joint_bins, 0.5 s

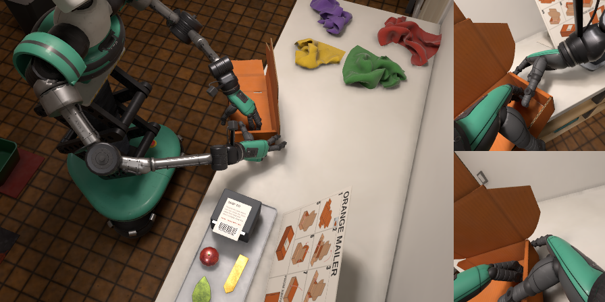R joints 62 33 -61 69 106 -35 20, 642 -33 850, -14 85 -51, 99 12 -8, 96, tips 38 -23 117, 22 107 124, 4 132 119, -10 38 104, -18 34 83. L joints 49 16 -46 95 27 -76 50, 564 -26 837, -6 -29 -95, -100 8 4, 96, tips 14 8 122, 21 -104 125, 4 -106 125, -12 -107 122, -28 -104 102. Torso joints 215. Base. Camera 819 -864 2073, -18 51 -84, 94 34 0

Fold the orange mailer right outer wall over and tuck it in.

128 128 131 124 131 124 123 255 128 128 128 128 128 128 128 128 128 128 128 128 128 128 128 127 130 128 131 128 127 128 255 128 128 128 127 129 130 128 128 128 128 128 128 128 128 128 128 128 128 128
